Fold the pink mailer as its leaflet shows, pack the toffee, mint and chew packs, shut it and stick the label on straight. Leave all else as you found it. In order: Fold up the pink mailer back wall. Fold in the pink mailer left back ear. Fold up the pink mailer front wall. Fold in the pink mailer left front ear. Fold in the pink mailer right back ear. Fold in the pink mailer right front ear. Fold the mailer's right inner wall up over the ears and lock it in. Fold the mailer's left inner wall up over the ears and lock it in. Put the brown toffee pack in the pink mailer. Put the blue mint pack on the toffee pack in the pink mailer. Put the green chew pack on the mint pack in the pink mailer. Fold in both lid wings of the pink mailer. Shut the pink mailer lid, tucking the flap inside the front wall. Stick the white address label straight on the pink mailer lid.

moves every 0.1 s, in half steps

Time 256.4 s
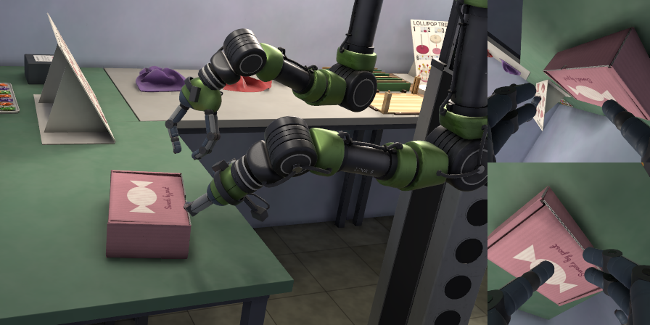C523 R485624559487594470591499458030t500476645i512523647m488524647e578595614 L499625511467557576439549437067t500543646i512459646m488459647e608594509

R490492664446608479500 L531458472489510449500t500499500
R494492662448610483500 L524468478493508461500
R495492652452606487500 L518476486494506472500
R498494610466576491500 L511484492497504481500
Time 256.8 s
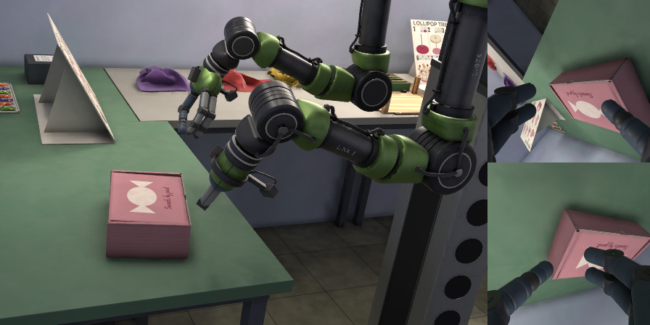C523 R483622585472584453549471418031t500475645i512524647m488524647e588594616 L503619506486566574450559437066t500543646i512459646m488459647e598595506

R499498562482542496500
hold
R500502504500506500500
hold
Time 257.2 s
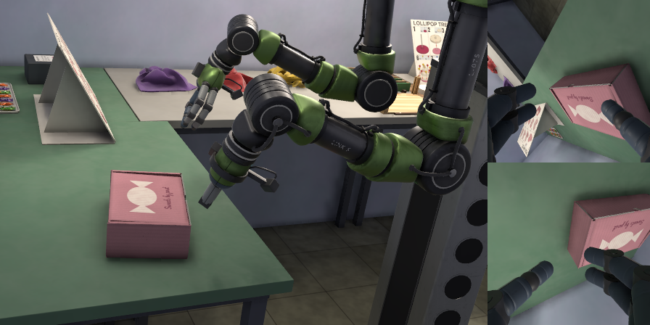C523 R483622593465581452533463413031t500475645i512524647m488524647e590594615 L504618506489567573452561437066t500542646i512459646m488459647e596595505

L503500501
hold
hold
hold
L501502502
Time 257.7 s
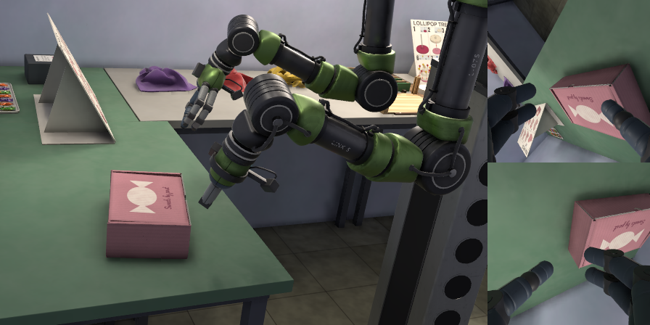C523 R483622593465581453533463413031t500475645i512524647m488524647e590594615 L504619506490567573452561437066t500542646i512459646m488459647e596595505

R501498502
hold
hold
hold
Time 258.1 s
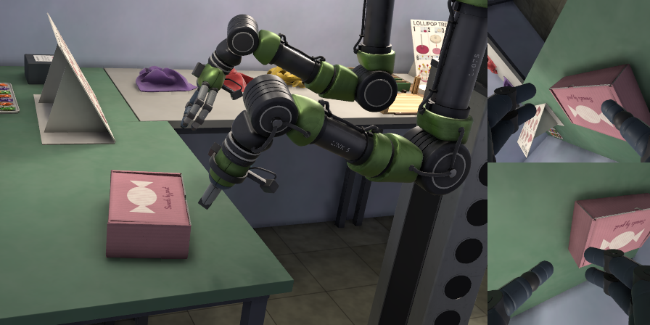C523 R483622593465581453533463413031t500475645i512524647m488524647e590594615 L504619506490567573452561437066t500542646i512459646m488459647e596595505

R501498552483536498500
R498494603469572496500
R502492644457600496500
R506490656453608498500
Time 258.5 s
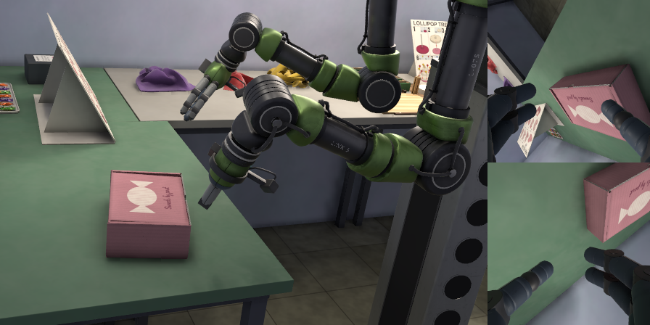C523 R482621609448573456498448415032t500475645i512524647m488524647e593594613 L504619506490567573452561437066t500542646i512459646m488459647e596595505

R515488660453612500500
R521488659454612502500
R528488658455610506500
R529486657458608507500
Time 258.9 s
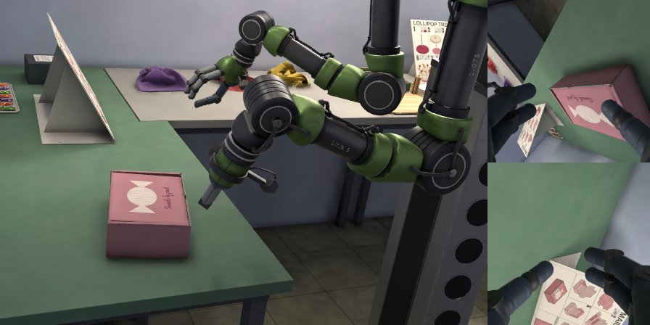C523 R485618636425563478454428449032t500475645i512524647m488524647e595593606 L504619506490567573452561437066t500542646i512459646m488459647e596595505

R532486657459606508500
R530486654460602510500
R528488637464588510500
R523490615473572510500
